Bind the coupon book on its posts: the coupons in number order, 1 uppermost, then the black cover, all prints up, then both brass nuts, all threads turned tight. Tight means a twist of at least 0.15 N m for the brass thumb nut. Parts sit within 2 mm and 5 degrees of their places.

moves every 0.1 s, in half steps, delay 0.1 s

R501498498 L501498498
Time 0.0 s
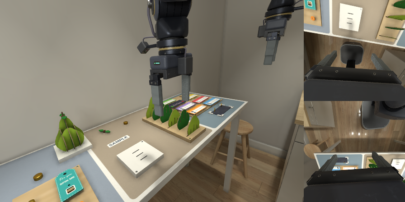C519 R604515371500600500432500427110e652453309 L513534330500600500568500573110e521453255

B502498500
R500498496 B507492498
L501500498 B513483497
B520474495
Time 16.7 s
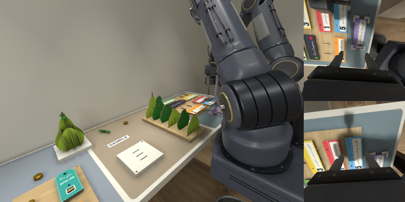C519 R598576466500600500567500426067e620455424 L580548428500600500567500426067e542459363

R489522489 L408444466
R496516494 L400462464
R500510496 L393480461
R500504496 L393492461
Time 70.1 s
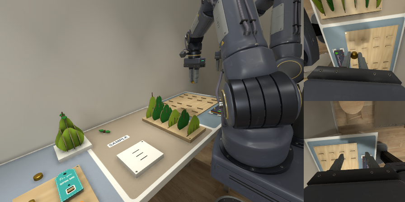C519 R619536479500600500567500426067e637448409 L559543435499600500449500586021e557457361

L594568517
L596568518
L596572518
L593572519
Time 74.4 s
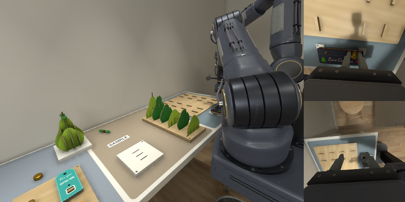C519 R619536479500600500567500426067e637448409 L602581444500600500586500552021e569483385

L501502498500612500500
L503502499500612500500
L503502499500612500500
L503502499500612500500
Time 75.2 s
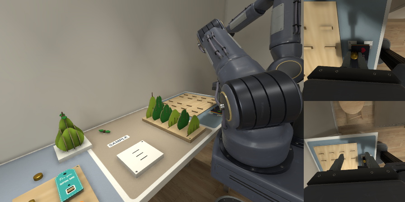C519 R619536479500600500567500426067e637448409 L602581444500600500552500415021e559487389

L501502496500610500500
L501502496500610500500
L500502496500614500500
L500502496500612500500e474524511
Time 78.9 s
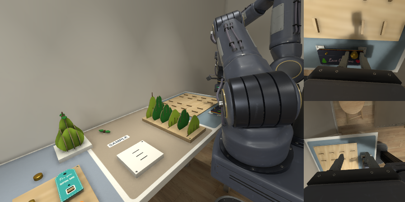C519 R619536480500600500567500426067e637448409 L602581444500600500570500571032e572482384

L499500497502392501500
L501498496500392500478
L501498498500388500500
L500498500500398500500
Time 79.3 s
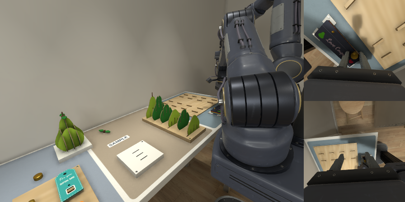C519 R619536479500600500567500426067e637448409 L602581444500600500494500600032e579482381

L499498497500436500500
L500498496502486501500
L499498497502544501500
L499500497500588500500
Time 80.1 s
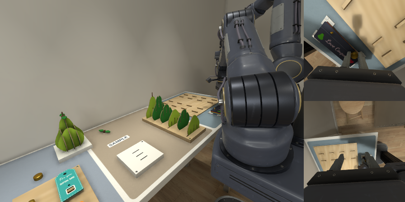C519 R619536479500600500567500426067e637448409 L602581444500600500520500598022e577482382

L499500497500610500500e461510517
L499500497500608500500
L501500498498608499500
L501500498498610499500
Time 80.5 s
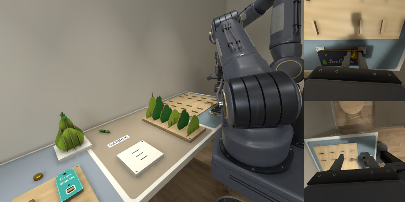C519 R619537479500600500567500426067e637448409 L602581444500600501586500551022e569483384

L501500498500610500500
L501500498500612500500
L501500498500610500500
L501500498500608500500
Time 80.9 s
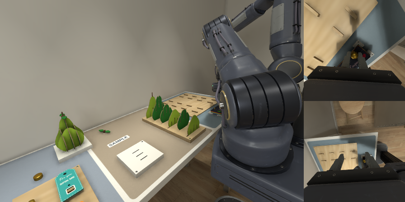C519 R619536479500600500567500426067e637448409 L602581444500600500595500470022e563485387

L501500498500610500500
L501500498500610500500
L499500497500608500500
L501500498500610500500
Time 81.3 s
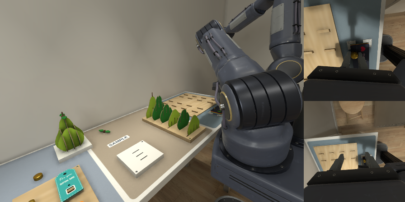C519 R619536479500600500567500426067e637448409 L602581444500600500542500409022e558488389

L501500498500610500500
L501500498500608500500
L499500497500610500500e475524510
L500500496500608500500
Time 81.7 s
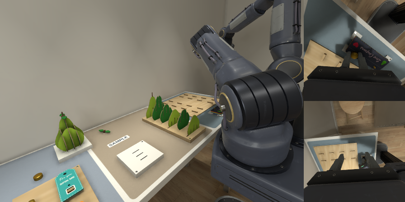C519 R619536479500600500567500426067e637448409 L602581444500600500452500412022e552493392

L500500496498610499500
L499500497498612499511
L499500497500612500500
L499500497500600500500
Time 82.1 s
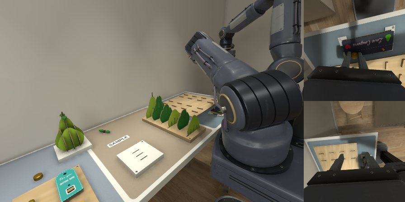C519 R619536480500600500567500426067e638448409 L602581444500600500405500468022e549496393

L499500497500564500500
L501498496500524500500
L501498496
hold
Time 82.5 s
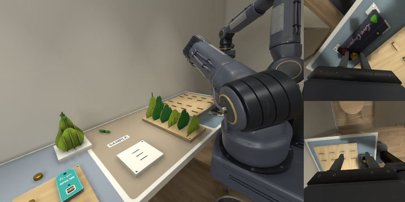C519 R619536480500600500567500426067e638448409 L602581444500600500401500516033e547498393

hold
hold
L499498497500454500500
L499498497500408500500e510490497
L501498498502390501500
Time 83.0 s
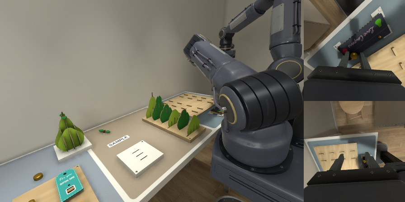C519 R619536480500600500567500426067e638448409 L602581444500600500400500492033e548498393

L501498498500388500500
L501498498500390500500
L499498497500390500500
L499498497500390500500
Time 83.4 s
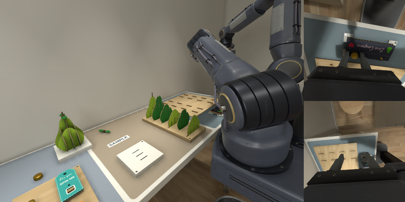C519 R619536480500600500567500426067e638448409 L602581444500600500439500421033e551494392

L500498496500388500500e516486493
L501498498502388501500
L501498498500392500500
L501498498500392500500
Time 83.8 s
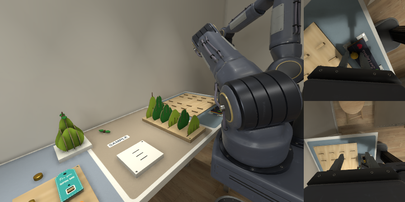C519 R619536479500600500567500426067e638448409 L602581444500600500518500402033e555490390

L499498497500388500500
L499498497500392500500
L500498496500392500500
L500498496500388500500
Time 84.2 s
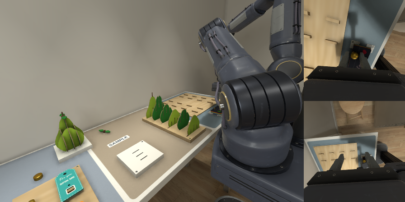C519 R619536480500600500567500426067e638448409 L602581444500600500585500447033e560487388

L501498498500390500500
L501498498502392501500e523492492
L499498497502390501500
L499498497500388500500
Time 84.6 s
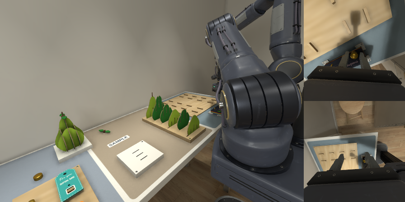C519 R619536480500600500567500426067e638448409 L602581444500600500596500527033e566484386

L501498498500392500500
L501498498500392500500
L499498497501390498500
L499498497500390500500
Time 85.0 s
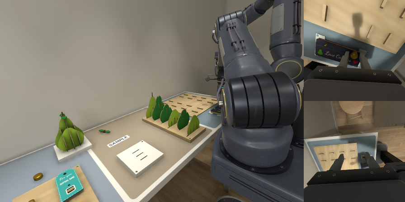C519 R619536480500600500567500426067e637448409 L602581444500600500544500590033e573482383

L500498496500392500478
L501500496502392501500
L499498497502396501500
L501498498500436500500
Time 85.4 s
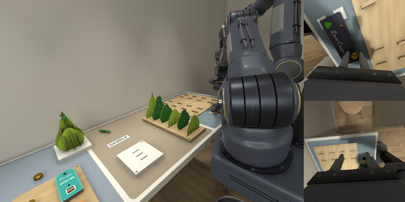C519 R619536479500600500567500426067e637448409 L602581444500600500465500594023e580482380

L499498497500484500500
L499498497500544500500
L499500497500588500500
L499500497500606500500
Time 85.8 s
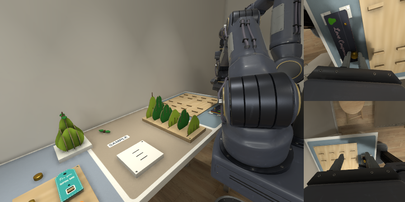C519 R619536479500600500567500426067e637448409 L602581444500600500469500595021e581482380

L499500497500610500500
L499500497500610500500
L501500498500610500500
L501500498500610500500
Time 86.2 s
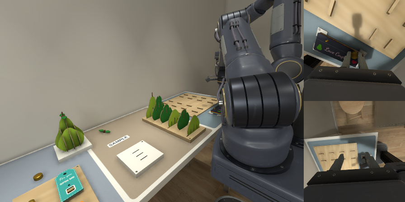C519 R619536479500600500567500426067e637448409 L602581444500600500549500587021e575482382

L501500498500612500500
L499500497498608499500
L499500497500608500500e466514517
L499500497500608500500
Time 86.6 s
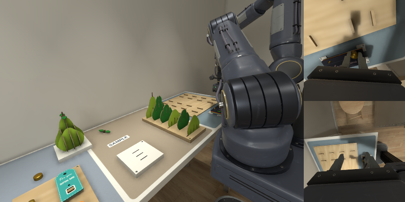C519 R619536480500600500567500426067e637448409 L602581444500600500598500522021e568483385

L501500498500610500500
L501500498500612500500
L501500498500612500500
L501500498500610500500
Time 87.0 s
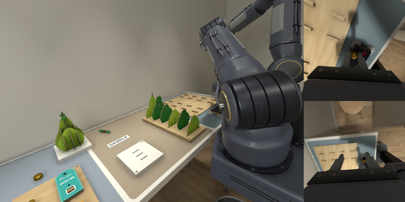C519 R619536479500600500567500426067e637448409 L602581444500600500582500443021e561486388

L501500498500610500500
L501500498500610500500
L501500498500612500500
L499500497500610500500
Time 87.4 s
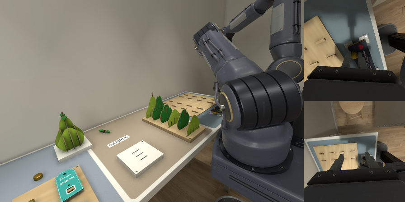C519 R619536479500600500567500426067e637448409 L602581444500600500512500401021e556490390

L499500497500608500500e475522510
L499500497500610500500
L499500497500610500500
L499500497500612500500
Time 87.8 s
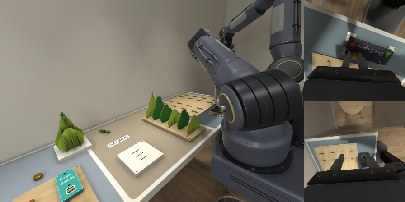C519 R619536480500600500567500426067e637448409 L602581444500600500435500424021e551494392

L499500497500612500511
L499500497500610500500
L499500497500602500500
L499500497500564500500
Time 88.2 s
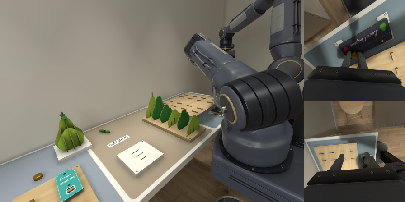C519 R619536480500600500567500426067e637448409 L602581444500600500400500497023e548497393

hold
L501498496
hold
L501498498500500500500
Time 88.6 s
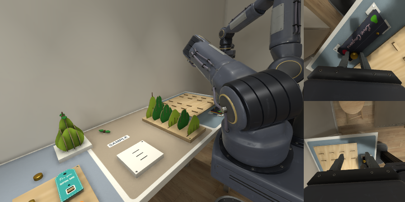C519 R619536480500600500567500426067e637448409 L602582444500600500401500515032e547498394

hold
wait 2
L499498497500454500500e503498499
L499498497500408500500
L501498496500390500500
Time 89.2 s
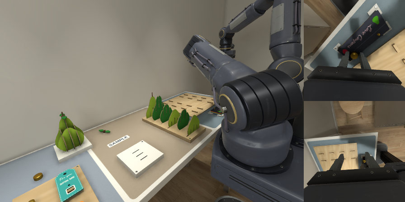C519 R619537479500600500567500426067e637448409 L602582444500600500400500502032e547498393

L501498496500390500500
L499498497500392500500
L499498497502390501500e515486495
L499498497500390500500
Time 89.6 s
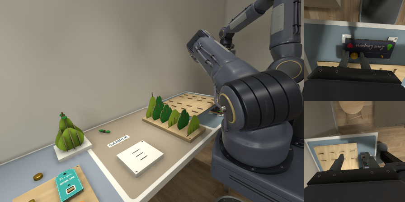C519 R619536480500600500567500426067e638448409 L602581444500600500431500427032e551494392

L501498498500390500500
L501498498500388500500
L499498497500392500500
L499498497500390500500
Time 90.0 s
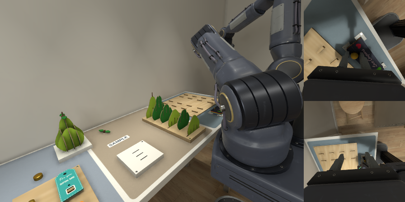C519 R619536480500600500567500426067e637448409 L602582444500600500507500400032e555491390

L501498498500392500500
L501498498500390500500
L500498496500392500500
L499498497500392500500
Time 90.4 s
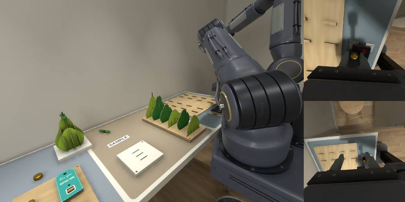C519 R619536480500600500567500426067e637448409 L602581444500600500585500447032e562486388

L499498497502390501500e522492493
L501498498502392501500
L499498497500390500500
L501498498500392500500
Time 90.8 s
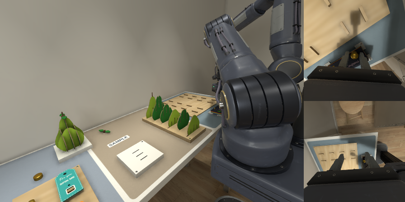C519 R619536480500600500567500426067e637448409 L602582444500600500598500518032e566484386

L501498498500390500500
L499498497501390498500
L499498497501390498500
L500498496500392500500
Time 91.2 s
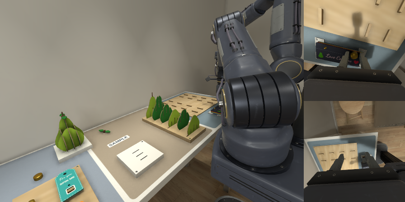C519 R619536480500600500567500426067e637448409 L602581444500600500544500590032e574482383

L501500496500390500478
L501500498500390500500
L499498497500398500500
L499496497502436501500
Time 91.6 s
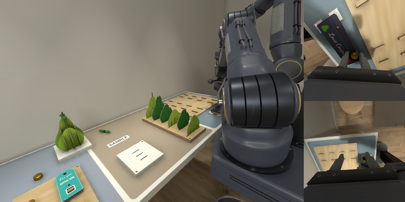C519 R619536479500600500567500426067e637448409 L602582444500600500474500596032e579482381

L499498497502486501500
L501498498500544500500
L501500498500588500500
L501500498500606500500
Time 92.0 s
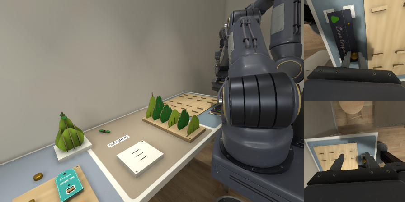C519 R619536479500600500567500426067e637448409 L602581444500600500461500592022e581482380

L501500498500608500500
L501500498500610500500
L499500497500612500500
L499500497500608500500
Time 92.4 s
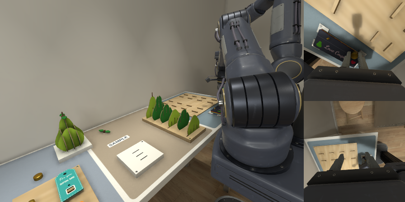C519 R619536479500600500567500426067e637448409 L602581444500600500541500591022e574482383

L499500497500610500500
L500500496500610500500e466514517
L500500496499610502500
L500500496499608502500
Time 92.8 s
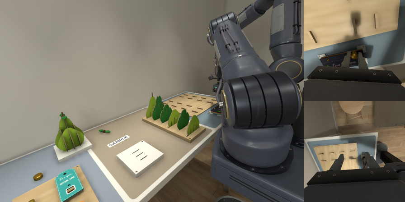C519 R619537479500600500567500426067e637448409 L602581444500600500595500531022e567484385

L499500497500608500500
L499500497500612500500
L499500497500610500500
L501500498500610500500
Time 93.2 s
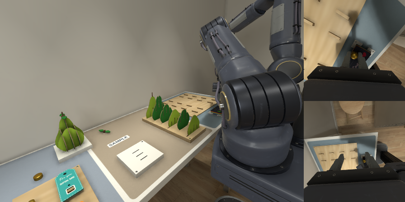C519 R619536480500600500567500426067e638448409 L602581444500600500587500451022e561486388

L501500498500610500500
L499500497500610500500
L499500497500610500500
L499500497500612500500
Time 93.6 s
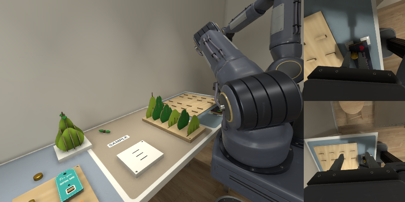C519 R619536479500600500567500426067e638448409 L602581444500600500523500403022e556490390

L501500498500610500500e479524511
L501500498502610501500
L500500500502612501500
L501500498500610500500
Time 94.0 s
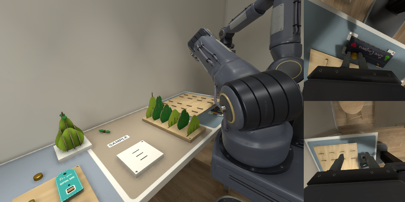C519 R619536479500600500567500426067e637448409 L602582444500600500443500418022e551494392

L501500498500610500500
L500500496500612500500
L500500496500604500500
L499500497500562500500
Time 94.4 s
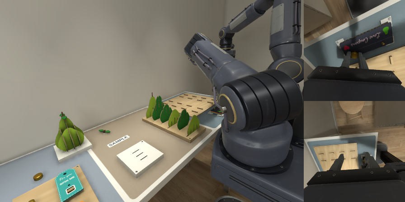C519 R619537480500600500567500426067e637448409 L602582444500600500401500487022e548497393

L497500497500524500500
hold
hold
L499498497500500500500
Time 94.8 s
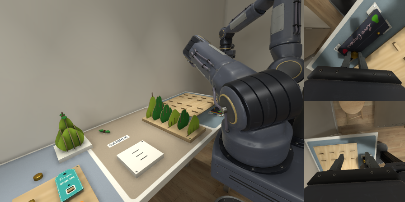C519 R619536480500600500567500426067e638448409 L602582444501600500401501515021e547499394

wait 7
L501498498500500500514
hold
hold
hold
hold
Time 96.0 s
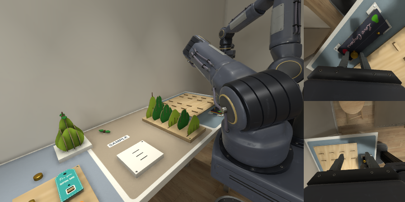C519 R619536479500600500567500426067e638448409 L602582444501600500401501515035e547499394

L500490496
L497478497499502502500
L495458496
L492440493502500501503
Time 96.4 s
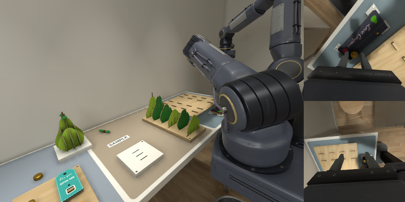C519 R619536480500600500567500426067e638448409 L602579444500600500401500515035e547498393

L477432482502484501500
L453432471500458500500
L432434459498440499500
L416430450500428500500
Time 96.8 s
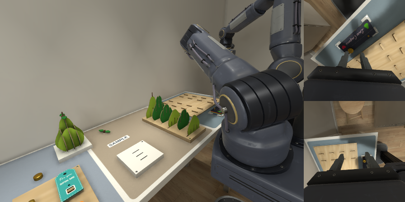C519 R619536479500600500567500426067e638448409 L597566441500600500400500501039e542488388

L411432446500424500500
L406432444500422500500
L406434444498424499500
L408436445498424499500e450448414
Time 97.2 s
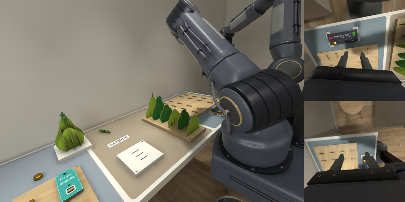C519 R619536479500600500567500426067e637448409 L578551430500600501415500447038e528472373

L405444442500424500500
L399454439500426500500
L393466437498428499500
L393480437497434501500
